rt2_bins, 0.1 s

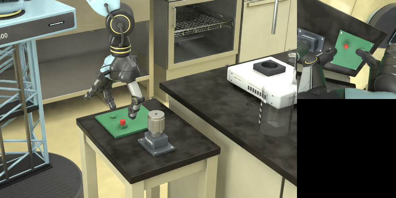R 605 108 67, 0 -1 -100, -99 -15 1, 57, tips 0 -41 176, 30 121 160, 0 39 178, -30 123 159. Camera 1684 -682 763, -69 57 -45, 64 77 -1

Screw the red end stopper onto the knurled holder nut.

0 128 128 128 128 128 133 159 128 128 128 128 128 128 128 128 128 128 128 128
